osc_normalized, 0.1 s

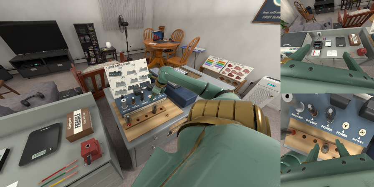R 375 -499 161, 28 5 -96, 23 -97 2, 54. L 373 426 559, 82 -18 -55, -40 -86 -32, 110. Base. Head -50 40. Camera 128 -65 605, 49 -59 -64, -77 -64 0

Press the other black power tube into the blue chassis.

[-0.062, 0.002, -0.018, 0.000, 0.003, 0.107, 0.02, 0.000, 0.000, 0.000, 0.000, 0.000, 0.000, -1.00, 0.000, 0.000, 0.000, 0.000, 0.000]
